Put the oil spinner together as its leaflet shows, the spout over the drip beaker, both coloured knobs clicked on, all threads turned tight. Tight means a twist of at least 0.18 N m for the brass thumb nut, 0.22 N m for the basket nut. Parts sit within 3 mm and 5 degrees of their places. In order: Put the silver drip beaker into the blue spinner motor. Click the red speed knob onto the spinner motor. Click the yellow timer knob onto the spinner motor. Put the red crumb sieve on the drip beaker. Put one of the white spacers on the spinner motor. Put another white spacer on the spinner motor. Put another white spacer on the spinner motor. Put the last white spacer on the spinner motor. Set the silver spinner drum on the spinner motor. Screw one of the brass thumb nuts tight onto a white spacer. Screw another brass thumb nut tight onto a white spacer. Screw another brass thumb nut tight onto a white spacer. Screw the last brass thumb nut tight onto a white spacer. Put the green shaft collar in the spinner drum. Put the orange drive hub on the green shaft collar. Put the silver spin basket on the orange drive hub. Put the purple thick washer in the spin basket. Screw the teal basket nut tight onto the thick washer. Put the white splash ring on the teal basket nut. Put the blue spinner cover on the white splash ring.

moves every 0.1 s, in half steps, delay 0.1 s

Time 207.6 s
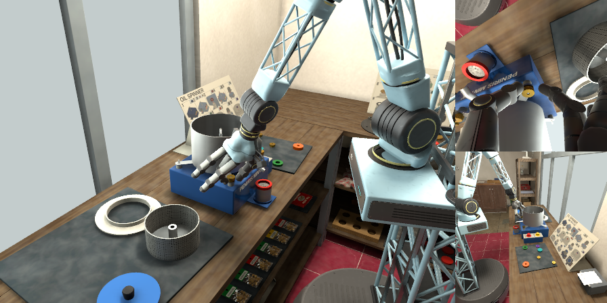C528 R504657494476595518418490444028t500474675i530624657m500525678r470624657e575490473

R491504519497476497500t500498500
R493502514497484499500
R497500508498492501500
R498500501500496500500
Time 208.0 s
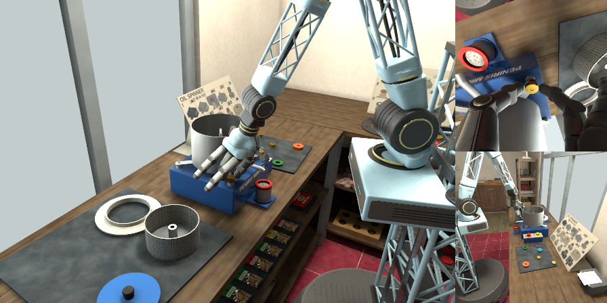C528 R502657498475596512427490433029t500473675i530624657m500525678r470624657e575489483

R498500501
hold
hold
R499502498
